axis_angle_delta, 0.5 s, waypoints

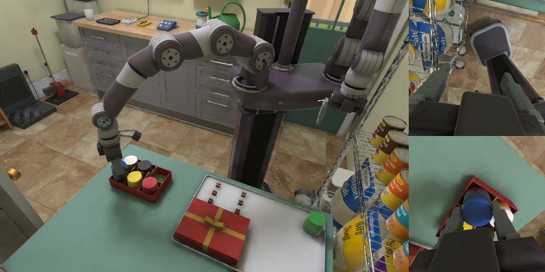R 165 -695 100, 0 1 -100, -98 -20 0, 52. L 252 67 277, -1 0 -100, -56 -83 0, 94. Base. Camera 794 -519 738, -75 17 -64, 19 98 4

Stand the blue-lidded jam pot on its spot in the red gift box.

right position: 0.0 0.0 -2.8; rotation: -0.78 0.09 0.62 0.7; gripper: 4.2
left position: 0.0 0.0 0.0
base: 0.0 0.0 0.0
